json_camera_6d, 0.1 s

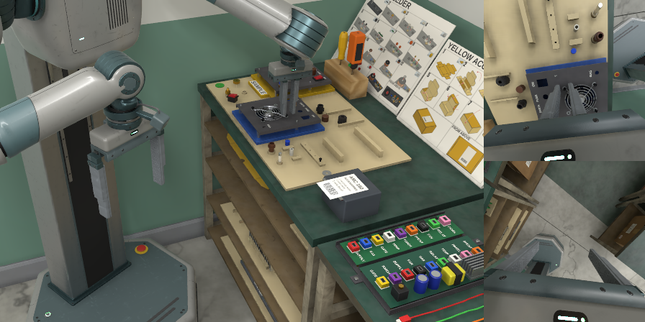R -215 64 1185, -1 82 57, -64 43 -63, 128. L 146 -162 1910, -2 82 56, -93 20 -32, 21. Base. Camera 1027, 1 -82 -57
{"right": {"position": [-0.215, 0.064, 1.185], "rotation": [0.766, 0.373, -0.523, -0.642, 0.430, -0.635], "gripper": 0.128}, "left": {"position": [0.146, -0.162, 1.910], "rotation": [0.374, 0.529, -0.762, -0.927, 0.200, -0.317], "gripper": 0.021}, "base": [0.000, 0.000, 0.000]}

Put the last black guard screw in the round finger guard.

{"right": {"position": [-0.214, 0.065, 1.185], "rotation": [0.766, 0.372, -0.524, -0.643, 0.430, -0.634], "gripper": 0.128}, "left": {"position": [0.165, -0.140, 1.873], "rotation": [0.374, 0.529, -0.762, -0.927, 0.200, -0.316], "gripper": 0.021}, "base": [0.000, 0.000, 0.000]}
